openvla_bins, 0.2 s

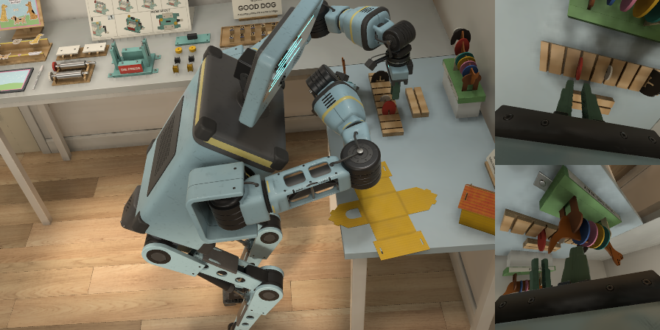R 314 -223 1780, 50 5 86, -80 -36 49, 0. L 458 -224 1786, 12 69 71, 0 -71 70, 15. Base. Camera 1268, -12 -69 -71

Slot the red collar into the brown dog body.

128 128 128 128 128 128 0 129 138 138 128 128 128 34 128 128 128
